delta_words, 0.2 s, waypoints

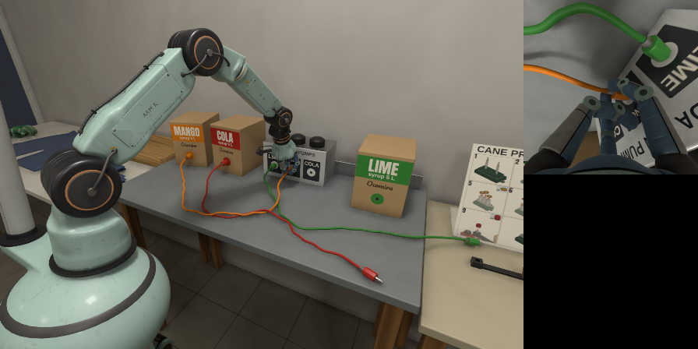R 91 470 979, 17 94 29, 47 -34 82, 18, tips 0 28 102, 10 -2 146, -12 -2 146. Base. Camera 532, -1 44 90, 100 2 0

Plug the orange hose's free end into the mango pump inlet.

R right 3 away 5 tipaway 1 tipright 1 open 13t500500500i498520503m499522505 B500500500
